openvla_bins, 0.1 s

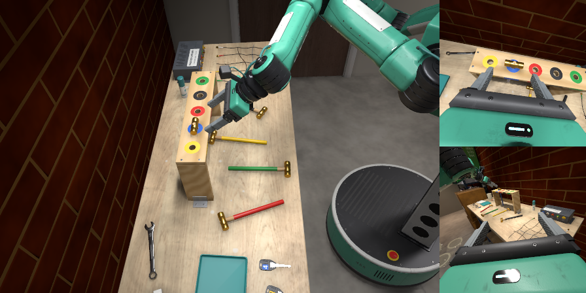R 326 -588 1300, -69 64 -35, -72 -51 48, 110. L -23 -83 923, -70 42 58, 6 -78 63, 85. Camera 906, -10 -64 -77

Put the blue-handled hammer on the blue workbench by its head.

128 128 128 128 128 128 255 125 129 131 128 128 128 197
